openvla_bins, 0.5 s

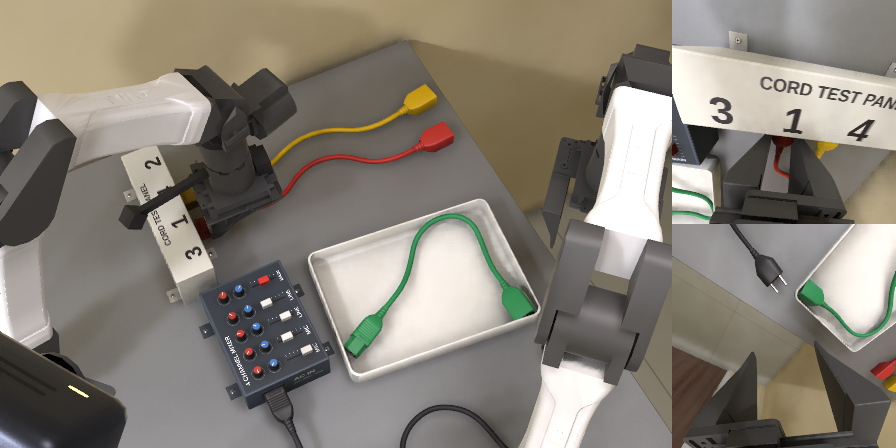R 294 29 1131, 1 50 86, -95 -26 16, 75. L -162 1 1264, 7 48 87, -39 -79 47, 25. Camera 1120, -3 -50 -87

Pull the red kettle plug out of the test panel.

128 128 128 128 128 128 255 128 126 129 128 121 112 50
